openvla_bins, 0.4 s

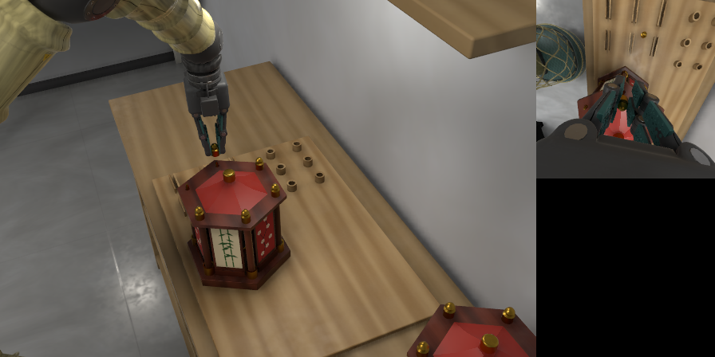R -113 -77 1225, 5 76 64, 98 -17 12, 16. Base. Camera 974, -5 -76 -65

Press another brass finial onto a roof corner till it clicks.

128 133 132 128 128 128 0 128 128 128
